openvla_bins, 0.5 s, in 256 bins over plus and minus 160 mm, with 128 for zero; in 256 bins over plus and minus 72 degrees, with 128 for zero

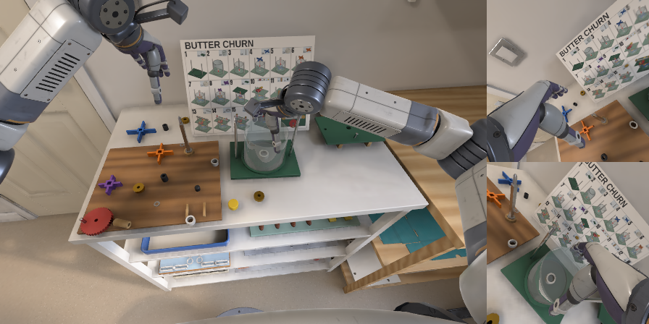R 65 -80 599, 0 64 77, -37 -72 59, 96, tips 16 -19 120, 22 114 119, 4 113 123, -12 107 121, -28 104 102. L -195 -185 508, 0 64 77, 11 77 -63, 96, tips 15 12 123, 21 -106 124, 4 -106 125, -13 -107 122, -28 -104 102. Base. Head -6 51. Camera 531, 0 -64 -77

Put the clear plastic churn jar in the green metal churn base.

128 128 128 128 128 128 255 131 87 122 131 161 120 127 153 124 126 143 123 128 133 125 128 128 128 128 128 128 255 128 128 128 128 128 128 128 128 128 128 128 128 128 128 128 128 128 128 128 128
